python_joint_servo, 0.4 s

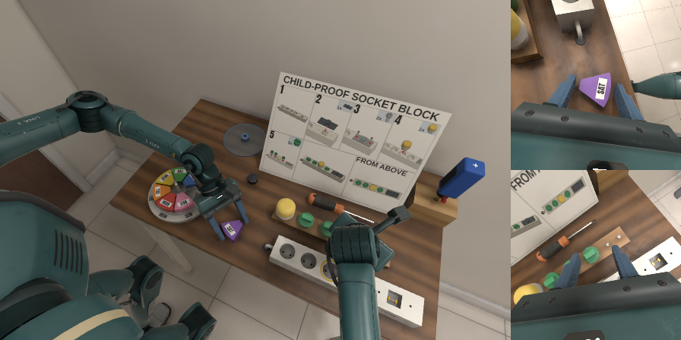R joints 57 77 -61 108 -123 63 46, 518 -423 124, 58 -11 -81, -18 -98 1, 54. L joints 73 10 -94 88 -87 52 -34, 385 -142 33, -16 -56 -82, -96 28 0, 66. Torso joints 380. Base. Camera 202 -364 692, 45 35 -82, 60 -80 -1
right.servo_j([1.001, 1.349, -1.060, 1.888, -2.140, 1.099, 0.798])
right.gripper.move(0.054)
left.servo_j([1.281, 0.172, -1.639, 1.533, -1.522, 0.907, -0.595])
left.gripper.move(0.066)
torso.move(0.380)
base.move(0.000, 0.000, 0.000)

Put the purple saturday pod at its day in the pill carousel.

left.servo_j([1.280, 0.172, -1.639, 1.532, -1.521, 0.908, -0.597])
left.gripper.move(0.048)
